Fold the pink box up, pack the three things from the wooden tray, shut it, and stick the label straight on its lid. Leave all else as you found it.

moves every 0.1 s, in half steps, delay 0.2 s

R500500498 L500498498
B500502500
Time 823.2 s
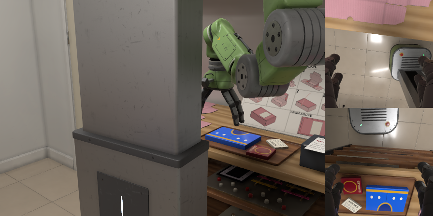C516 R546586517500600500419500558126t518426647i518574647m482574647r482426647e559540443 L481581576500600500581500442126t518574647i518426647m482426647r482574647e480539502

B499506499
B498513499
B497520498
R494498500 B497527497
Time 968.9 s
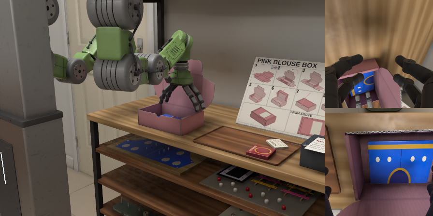C516 R527599589500600501423500564126t518416641i518587639m482586639r482413639e493550519 L476579645538592511562466571054t519535646i518465647m482465647r482535647e418559580

R589490393t500507503i500486504m500488505r500514505
R592490393497498501500t500505501i500489502m500489503
R592496393t500503500i500490500m500490501r500510501
R592502393498496499500t500504500i500488500m500488500r500512500
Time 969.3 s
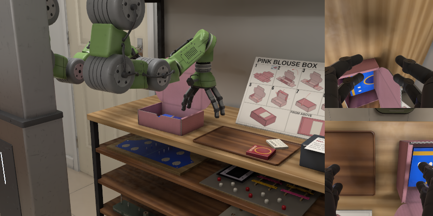C516 R546597567500600501423500564125t518428647i518570646m482572646r482429646e497551509 L476579645537592511562466571054t519535646i518465647m482465647r482535647e418559580

R591516395t500506500i500489500m500489500r500511500
R591524397499494497500t500510500i500495500m500490500r500509500
R591530397498492499500t500510500i500496500m500496500r500504500
R589530401498492499500t500509500m500497500r500503500
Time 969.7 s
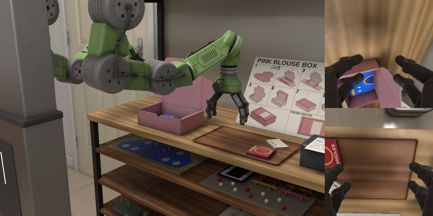C516 R565599546499600500421499562105t518435647i518556647m482558647r482442647e503553503 L476579645537592511562466571054t519535646i518465647m482465647r482535647e418559580

R574524415t500498500i500495500m500496500r500503500
R555518436499496497500t500502500i500489500m500488500r500511500
R529508464i500501500m500500499r500500499
R509502487t500505500i500499500m500498500r500502500
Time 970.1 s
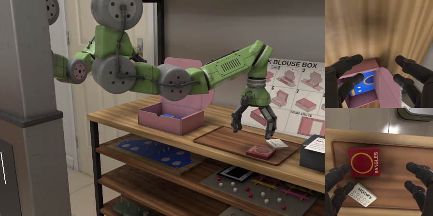C516 R582604527499600500418499558094t518442647i518552647m482552647r482447647e512555500 L476579645537592511562466571054t519535646i518465647m482465647r482535647e418559580

Rt500502500i500505500m500506500r500495500
hold
Rm500503500
hold
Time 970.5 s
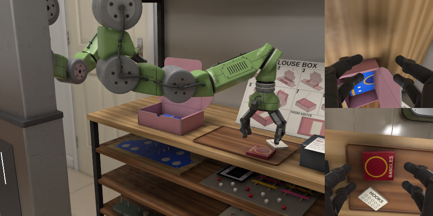C516 R584605524500600500418500557089t518446647i518551647m482551647r482448647e513556499 L476579645537592512562466571054t519535646i518465647m482465647r482535647e418559580

hold
R497498501
hold
R497498501
hold
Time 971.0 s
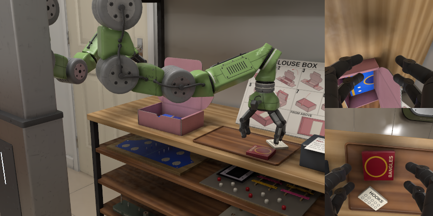C516 R584605524500600500418500557090t518446647i518553647m482553647r482447647e512556499 L476579645537592511562466571054t519535646i518465647m482465647r482535647e418559580

hold
R498524499500502500500
R498546499
R498550499500502500500
R498536499
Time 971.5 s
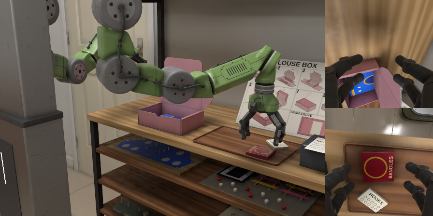C516 R584610524500600500418500558090t518446647i518553647m482553647r482447647e512558499 L476579645537592511562466571054t519535646i518465647m482465647r482535647e418559580

R498530499
R498526499
R498516499
hold
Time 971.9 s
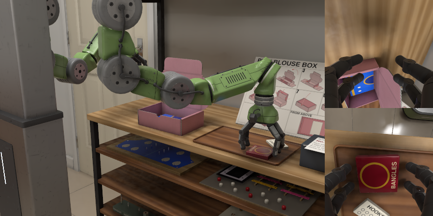C516 R584617524500600500419500558090t518446647i518553647m482553647r482447647e512561499 L476579645537592511562466571054t519535646i518465647m482465647r482535647e418559580

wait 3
Rt500504500i500498500m500497500r500502500
Rt500510500i500492500m500492500r500508500
Rt500512500i500488500m500488500r500511500
Ri500488500m500488500r500511500
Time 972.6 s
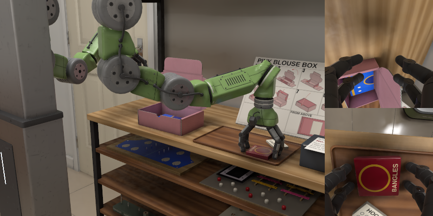C516 R584618524500600500419500558087t518449647i518552647m482552647r482448647e512561499 L476579645537592511562466571054t519535646i518465647m482465647r482535647e418559580

Rt500505500i500495500m500495500r500505500
Rt500495500
Rt500501500i500489499m500489499r500511499
Rt500508499i500481498m500481498r500520498
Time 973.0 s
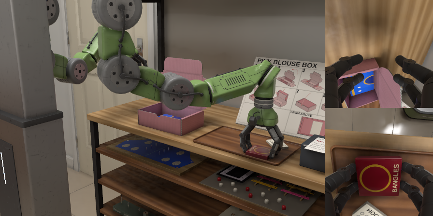C516 R584618524500600500419500558072t518455647i518544647m482544647r482456647e512561499 L476579645537592511562466571054t519535646i518465647m482465647r482535647e418559580

Rt500511499i500479497m500479497r500523497
hold
hold
R498482499
R496462502
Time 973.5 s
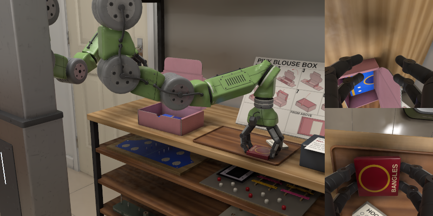C516 R584618524500600500419500558069t518456647i518541647m482541647r482456647e512561499 L476579645537592511562466571054t519535646i518465647m482465647r482535647e418559580

R479432520
R456412543500502500500
R433426571500504500500
R414454592500506500500
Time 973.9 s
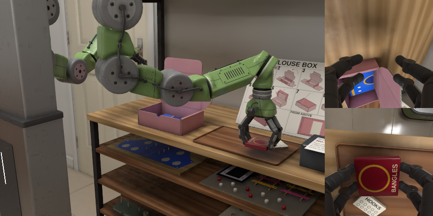C516 R581606529501600500419501559069t518456647i518541647m482541647r482456647e509556500 L476579645537592512562466571054t519535646i518465647m482465647r482535647e418559580

R405474602501506503500
R405478602501506503500
R405480602501506503500
R405480602
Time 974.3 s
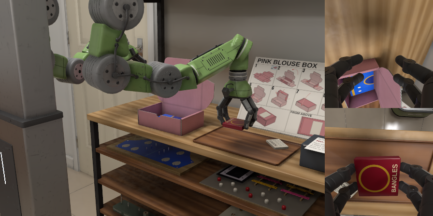C516 R562599549501600500421501562069t518456647i518541647m482541647r482456647e501552505 L476579645537592511562466571054t519535646i518465647m482465647r482535647e418559580

R403482604502502501500
R403486604
R403494604
R403500604501502503500
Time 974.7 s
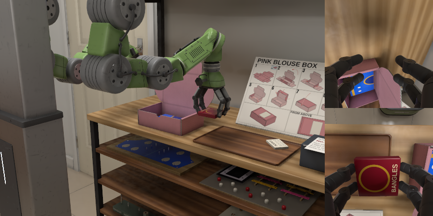C516 R543595570501600500423501563069t518456647i518541647m482541647r482456647e495548511 L476579645537592512562466571054t519535646i518465647m482465647r482535647e418559580

R405502602
R403502604
R403504604
R410502598
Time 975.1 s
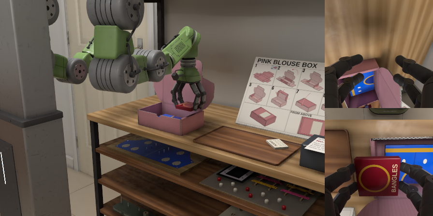C516 R524596591500600499423501564069t518456647i518541647m482541647r482456647e492545523 L476579645537592512562466571054t519535646i518465647m482465647r482535647e418559580

R441500562503502499500
hold
R497500498
hold
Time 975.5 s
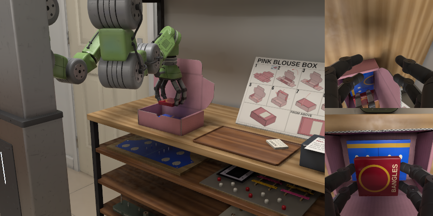C516 R511596605501600499424501565069t518456647i518541647m482541647r482456647e489542532 L476579645537592511561466571054t519535646i518465647m482465647r482535647e418559580

hold
hold
hold
R501498498
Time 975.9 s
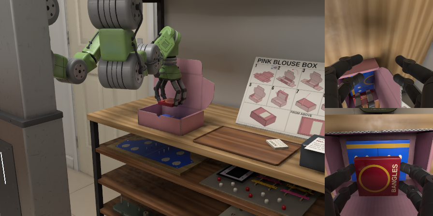C516 R511596605501600500424501565069t518456647i518541647m482541647r482456647e489542531 L476579645537592511562466571054t519535646i518465647m482465647r482535647e418559580

hold
hold
hold
R499510497
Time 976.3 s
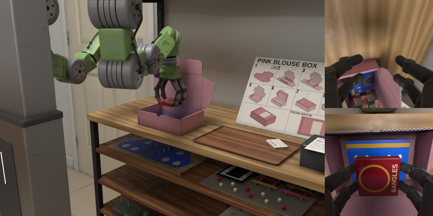C516 R511596605501600500424500565069t518456647i518541647m482541647r482456647e489542531 L476579645537592511561466571054t519535646i518465647m482465647r482535647e418559580

R499522497
R499534497
R501540498
R499544497
R499542497
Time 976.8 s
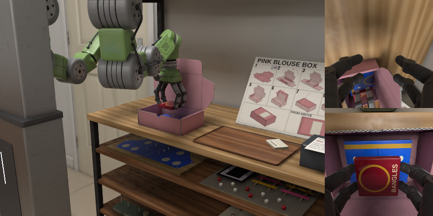C516 R511602605500600500424501565069t518456647i518541647m482541647r482456647e489545531 L476579645537592511561466571054t519535646i518465647m482465647r482535647e418559580

R499534497
R499526497
R499524497
R499524497
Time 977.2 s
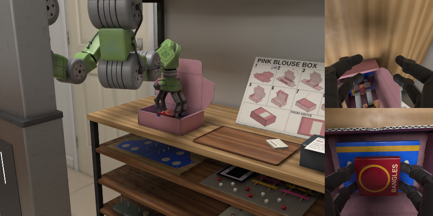C516 R512610605500600500424501565069t518456647i518541647m482541647r482456647e489549531 L476579645537592511561466571054t519535646i518465647m482465647r482535647e418559580

R501514498
hold
hold
hold
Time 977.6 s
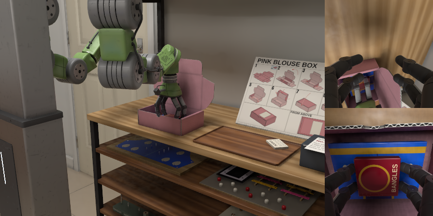C516 R512614605500600500424501565069t518456647i518541647m482541647r482456647e489550531 L476579645537592511562466571054t519535646i518465647m482465647r482535647e418559580

hold
Rt500507499i500486498m500486498r500518498
Rt500502500i500495500m500495500r500506500
Rt500499500i500501500m500501500r500499500
Rt500499500i500501500m500501500r500499500
Rt500498500i500501500m500502500r500499500
Rt500498500i500502500m500502500r500498500
Rt500495500i500507500m500507500r500495500
Rt500495500i500509500m500508500r500494500
Rt500497500i500507500r500497500
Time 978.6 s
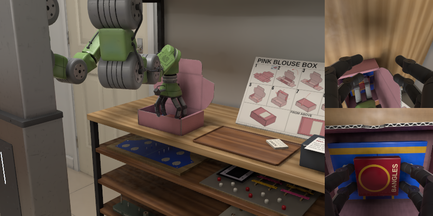C516 R512614605501600500424500565078t518451647i518545647m482545647r482452647e489550531 L476579645537592511562466571054t519535646i518465647m482465647r482535647e418559580

Ri500503500
R499494497
R499476497
R499454497
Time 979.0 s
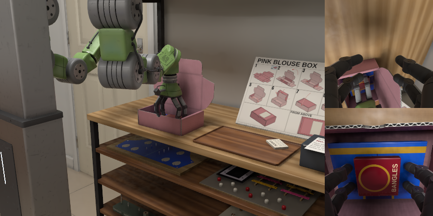C516 R512614605501600500424501565087t518448647i518551647m482551647r482448647e489550531 L476579645537592511562466571054t519535646i518465647m482465647r482535647e418559580

R499438497
R499438497
R499458497
hold
